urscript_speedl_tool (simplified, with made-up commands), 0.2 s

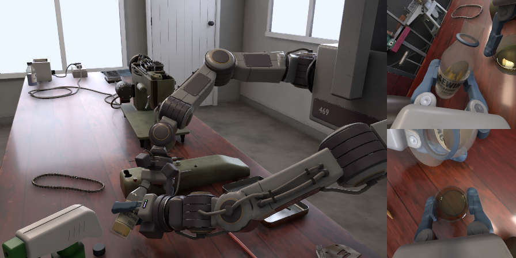R -86 443 675, -7 77 -63, -99 0 10, 54. L -132 403 601, -83 33 46, 51 78 36, 39. Camera 468, 0 34 94, 100 -1 0

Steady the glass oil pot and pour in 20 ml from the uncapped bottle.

right: speedl(in_tool([0.000, 0.000, 0.000, 0.00, 0.00, 0.00]), a=5)
right: rq_move(83)
left: speedl(in_tool([0.004, 0.026, 0.026, 0.10, -0.12, 0.65]), a=5)
left: rq_move(134)
